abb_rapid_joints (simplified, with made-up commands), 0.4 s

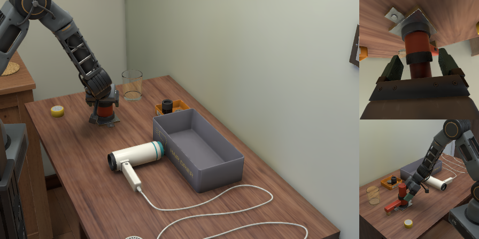R joints 66 31 124 87 36 41, 335 -346 81, 66 -6 -75, 9 100 1, 82. Torso joints 522. Base. Camera -1198 -421 919, 85 -11 -51, -11 -99 3
MoveAbsJ [65.8,30.8,123.9,87.4,35.6,40.5], v10, fine, tool0;
g_MoveTo 82.0;
Set_torso [521.5];
Set_base [0.0,0.0,0.0];

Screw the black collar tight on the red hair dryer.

MoveAbsJ [65.2,25.6,123.9,76.3,33.6,53.0], v150, fine, tool0;
Set_base [-0.1,0.0,0.0];
